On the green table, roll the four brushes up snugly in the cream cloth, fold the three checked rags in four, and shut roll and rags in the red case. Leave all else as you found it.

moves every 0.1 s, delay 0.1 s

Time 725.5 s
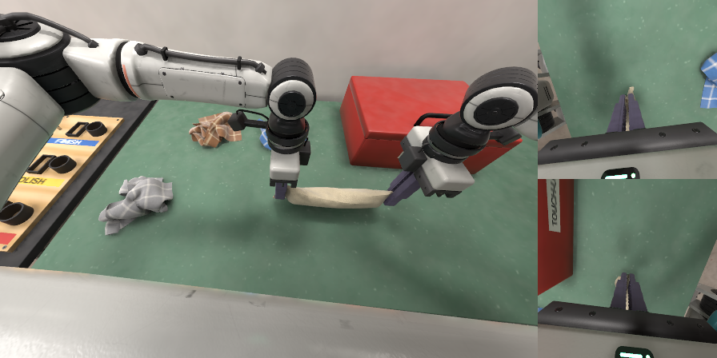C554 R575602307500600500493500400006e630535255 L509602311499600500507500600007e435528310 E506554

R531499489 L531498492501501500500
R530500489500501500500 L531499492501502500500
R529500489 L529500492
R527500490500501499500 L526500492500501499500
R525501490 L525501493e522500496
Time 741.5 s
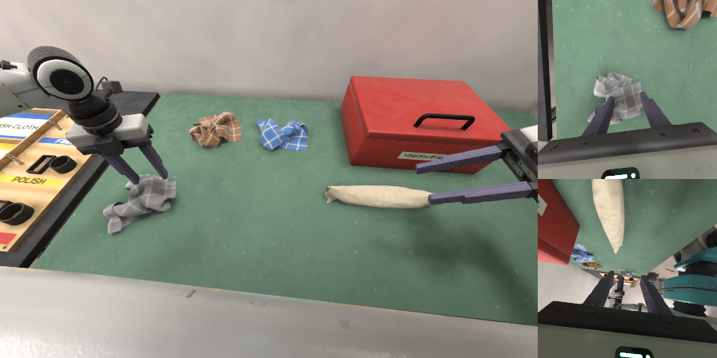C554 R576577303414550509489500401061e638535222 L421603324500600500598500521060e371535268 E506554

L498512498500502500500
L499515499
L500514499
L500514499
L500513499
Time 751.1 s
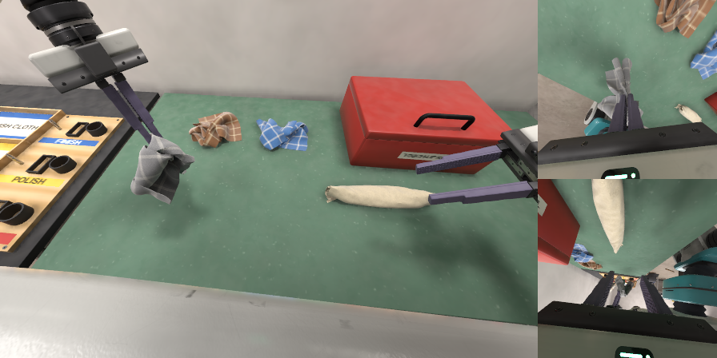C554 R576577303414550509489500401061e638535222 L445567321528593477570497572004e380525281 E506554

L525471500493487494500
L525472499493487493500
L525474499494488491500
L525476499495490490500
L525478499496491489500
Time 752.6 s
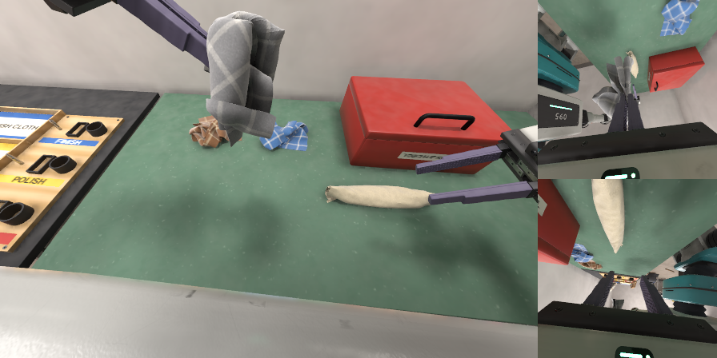C554 R576577303414550509489500401061e638535222 L486528320581558487516499599004e382522283 E506554

Le498498497
L500500500500500499500
hold
hold
hold
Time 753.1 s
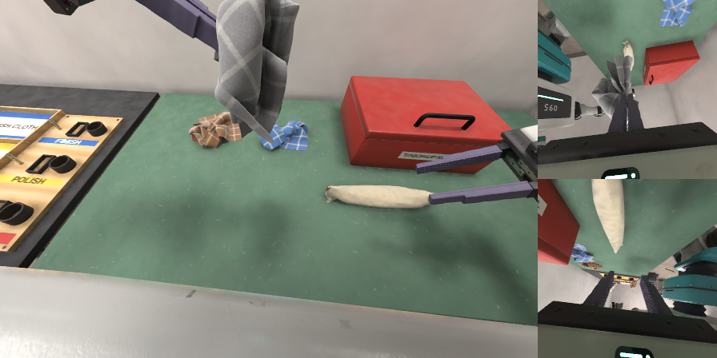C554 R576577303414550509489500401061e638535222 L490525320584553490511500599004e381521282 E506554

hold
hold
hold
hold
hold
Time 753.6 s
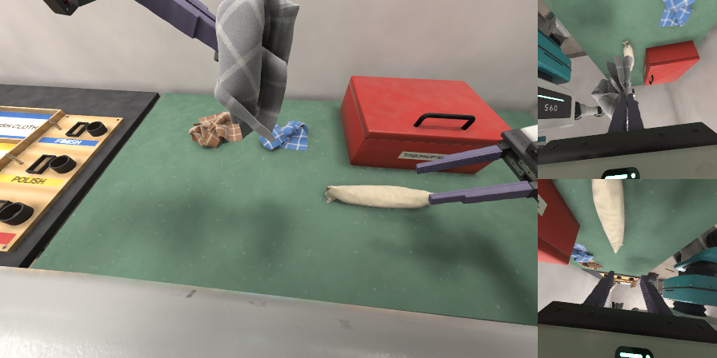C554 R576577303414550509489500401061e638535222 L489525320584553490511500599004e381521282 E506554

hold
hold
hold
hold
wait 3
R485492506500500504495
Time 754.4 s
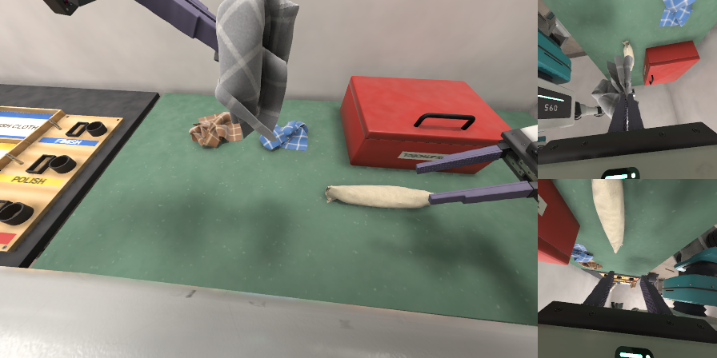C554 R576577303414550509489500401061e638535222 L489525320584553490511500599004e381521282 E506554

R470484512501500507490
R464482514501500508500
R464482514501500509491
R465482515501500509500
R465482515501500508495
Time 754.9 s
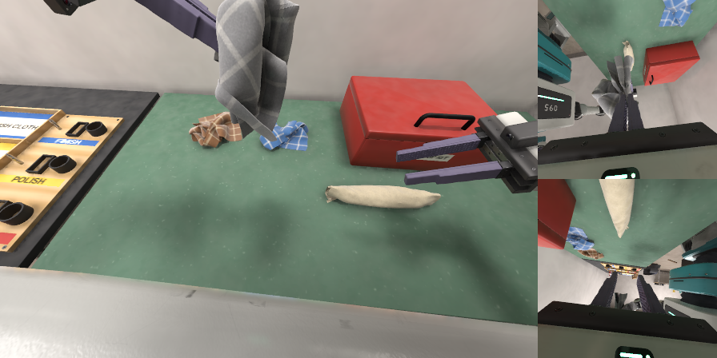C554 R561570308409540510489500401045e638537228 L490525320584553490511500599004e381521282 E506554

R465481514501501508500
R466481514501501509495
R467483513502500509500
R467484513502500508500
R467487511501501506500
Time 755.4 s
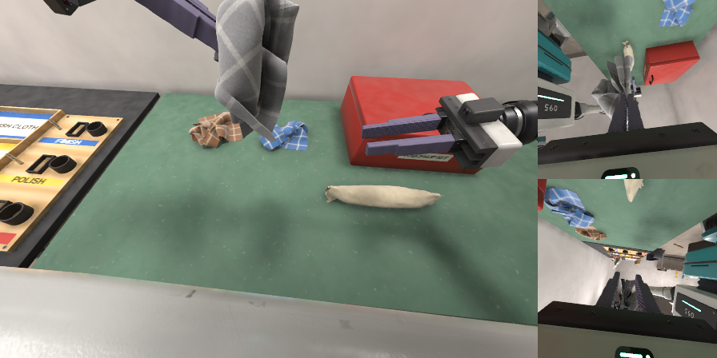C554 R542560316404524510489500401035e635540240 L490525320584553490511500599004e381521282 E506554

R468489509500501505495e493513518
R469491508500500504500e491519519
R470493508501500504500e490521518
R470492507501501504500e489521517
R470492506500501504496e487520518
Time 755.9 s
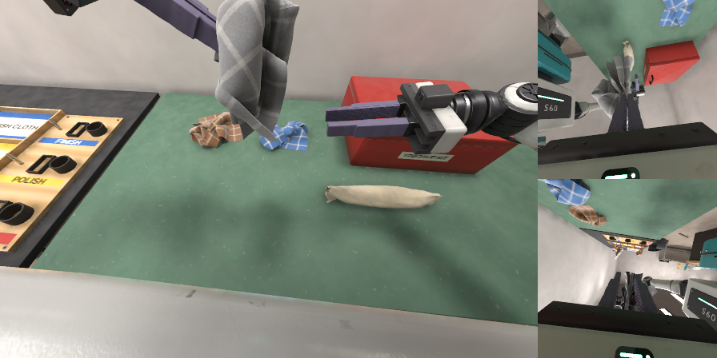C554 R525554321402515511489500401030e631548251 L490525320584553490511500599004e381521282 E506554

R470493507500500504500e486520518
R472493507501500504500e484522517
R483496504e490514510
R495499501500500501500e498503502
Re500500500
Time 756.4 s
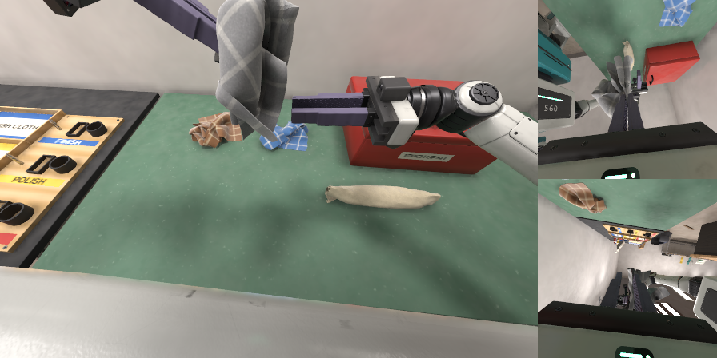C554 R510551324401509511489500401026e624558260 L490525320584553490511500599004e381521282 E506554

hold
R500500500
hold
hold
hold
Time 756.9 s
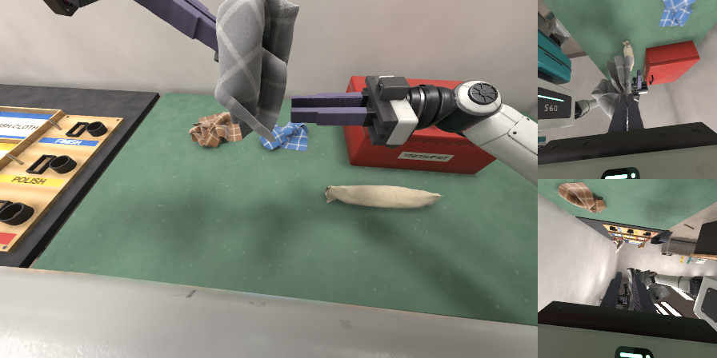C554 R510551325401508511489500401026e624558260 L489525320584553490511500599004e381521282 E506554

hold
hold
hold
hold
hold
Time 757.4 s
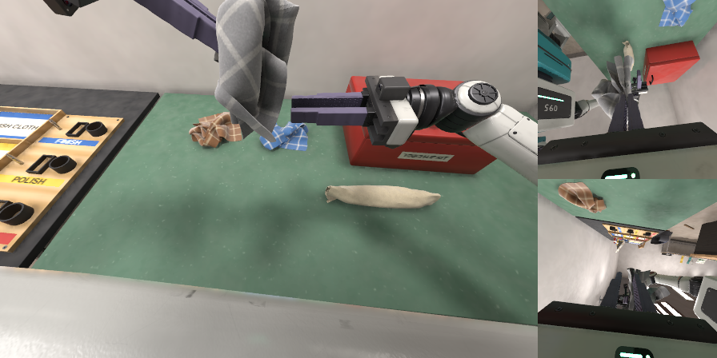C554 R510551325401509511489500401026e624558260 L489525320584553490511500599004e381521282 E506554

hold
R495501500
R490502500
R488502501
R488501501
R488501501500501500500
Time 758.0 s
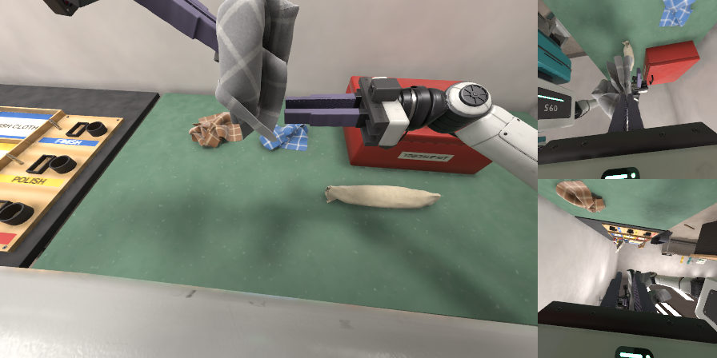C554 R507551325401509511489500401026e622559262 L490525320584553490511500599004e381521282 E506554

R488501500
R488502500
R489502501
hold
R498500500
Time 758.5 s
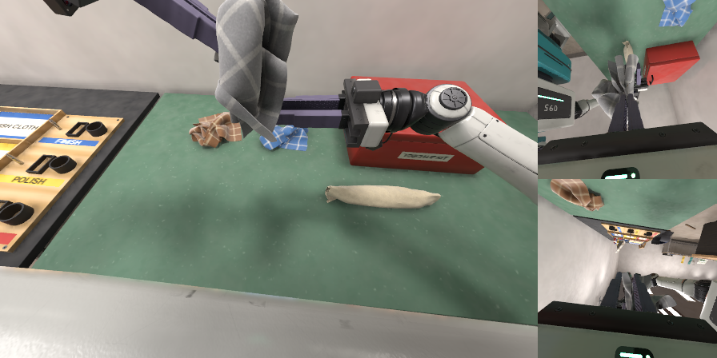C554 R500552325401508511489500401026e619560265 L490525320584553490511500599004e381521282 E506554

hold
R500500500500500500474
hold
hold
hold
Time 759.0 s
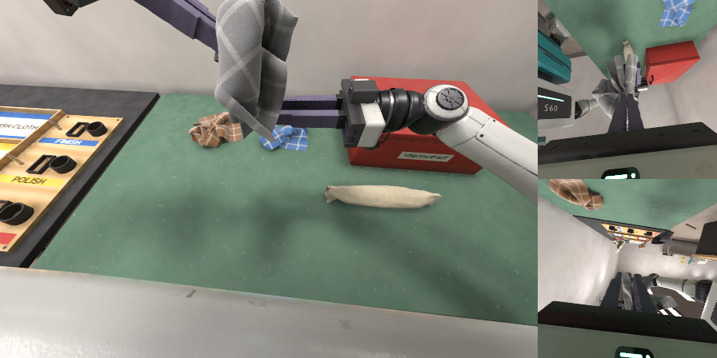C554 R500552325401508511488500401026e619560265 L490525320584553490511500599004e381521282 E506554

hold
hold
hold
hold
hold
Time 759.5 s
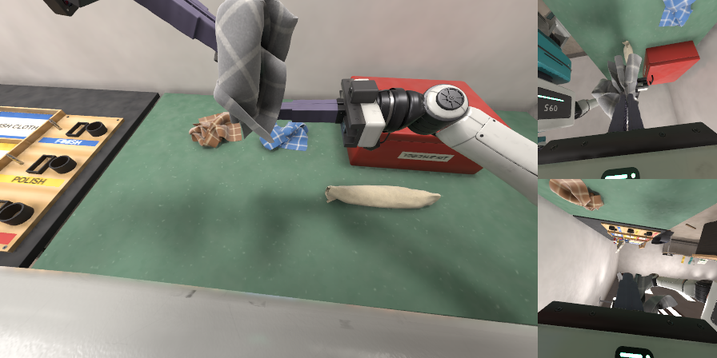C554 R500552325401508511488500401000e619560265 L489525320584553490511500599004e381521282 E506554

hold
hold
hold
hold
hold
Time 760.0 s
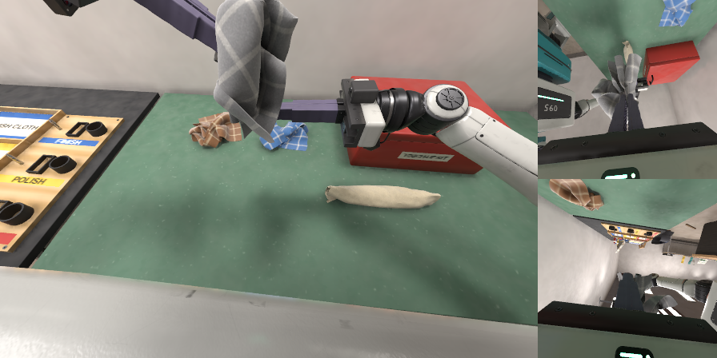C554 R500552325401508511488500401000e619560265 L489525320584553490511500599004e381521282 E506554

hold
hold
hold
hold
hold
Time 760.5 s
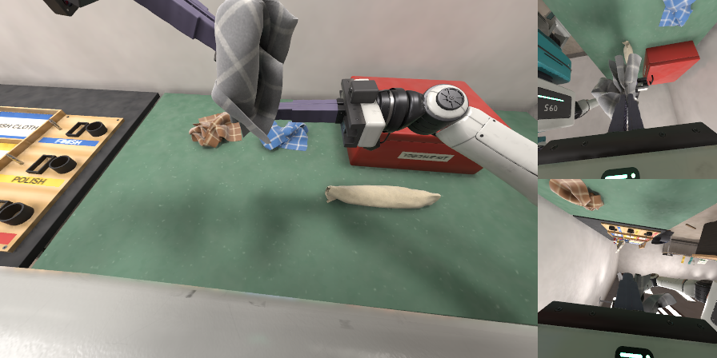C554 R500552325401508512488500401000e619560265 L489525320584553490511500599004e381521282 E506554

hold
R506501500
R512502500500500500510
R514502501500500500507e506497493
R513502501500499500513
R511502501
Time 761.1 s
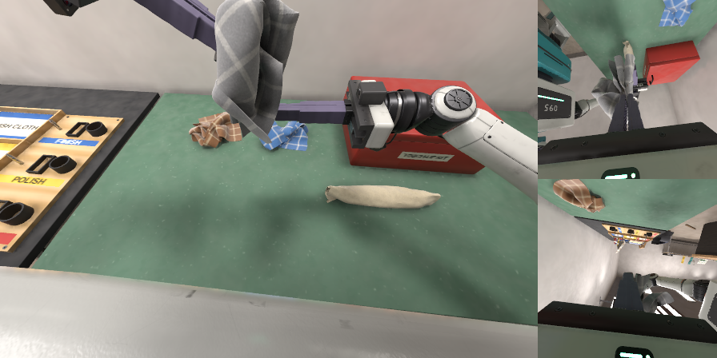C554 R504553325401508512488500401000e621559263 L490525320584553490511500599004e381521282 E506554

R508502500500500500517
R507502501
R507502501500500500509
R507503501
R506502500
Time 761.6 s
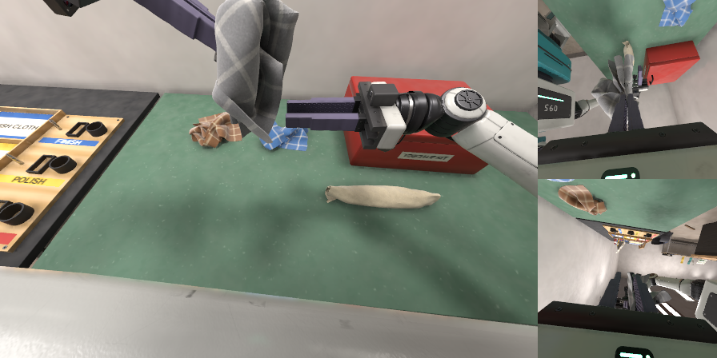C554 R509554326401509511489500401031e622560260 L490525320584553490511500599004e381521282 E506554

R504501500
hold
hold
hold
hold
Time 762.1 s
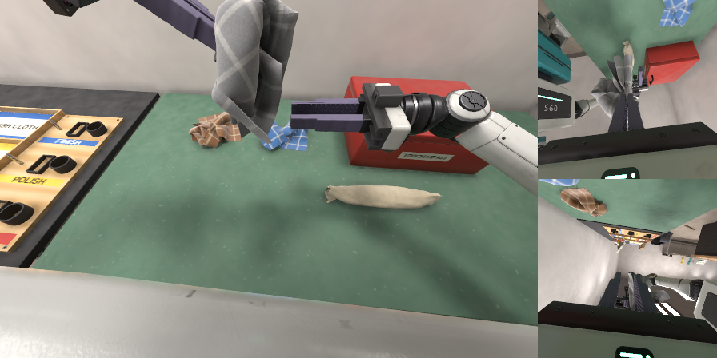C554 R511554326401509511489500401031e623560259 L489525320584553490511500599004e381521282 E506554

hold
hold
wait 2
R504503498500503500504 L501502506500493500500
R509506497500507500508 L502503511500486500500
R511507496500509499500 L502503512500484500500
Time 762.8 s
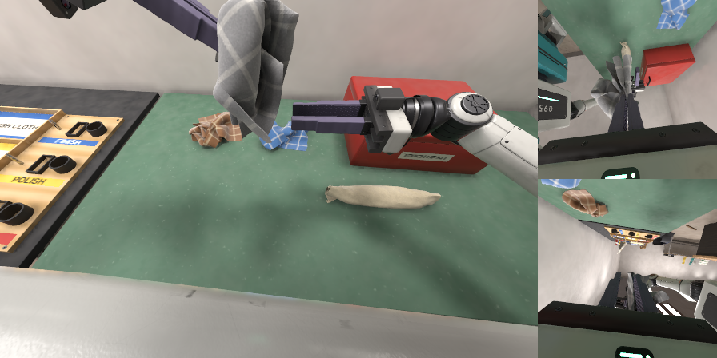C555 R512555325401509514486500401031e624560258 L490526322585553496504500600004e381521281 E506554

R511507496500508499505 L501504512500484500500
R511508496500508500500 L501505512500484500500
R511508496500508500504 L501504512500484500500
R510507496500508500500 L500503512500484500500
R510507497500508499505 L500504512500484500500e497493493
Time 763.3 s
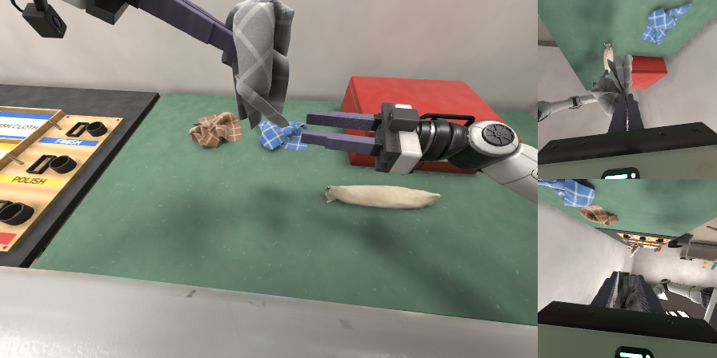C554 R518559323405509530470500405046e630558247 L491528328582553522474500597004e377521276 E506554

R508506498500508499500 L500504512500485500500e498491494
R506505499500508500500 L500504512501485500500
R501503503499507500500 L500504512500484500500
R496501506499506499500 L500504512500484500500
R492499509500506499500 L499504512500484500500
